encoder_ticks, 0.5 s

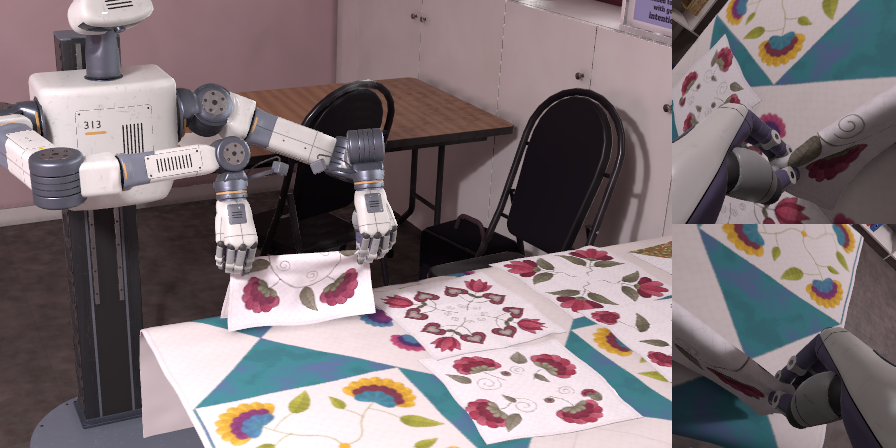R joints 90 -7 -89 86 -112 95 -80, 461 163 145, -26 4 -97, 96 -13 -26, 0, tips 16 38 124, 22 50 126, 3 45 124, -13 47 122, -28 49 109. L joints 34 63 -16 105 67 -93 14, 501 406 146, -25 4 -97, -96 13 26, 0, tips 17 -39 123, 21 -52 126, 7 -48 125, -13 -47 122, -28 -49 109. Torso joints 591. Camera 2161 -426 958, -84 39 -37, 41 91 2
3067,1972,1040,3030,771,3132,1134,0,16,38,124,22,50,126,3,45,124,-13,47,122,-28,49,109,2433,2766,1863,3246,2805,990,2205,0,17,-39,123,21,-52,126,7,-48,125,-13,-47,122,-28,-49,109,591

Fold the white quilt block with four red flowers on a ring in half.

3055,1975,1027,2995,760,3106,1103,0,19,69,108,19,30,116,5,39,120,-13,47,122,-28,50,109,2464,2727,1830,3201,2773,995,2186,0,19,-70,108,19,-29,115,5,-39,120,-13,-47,122,-28,-49,109,591
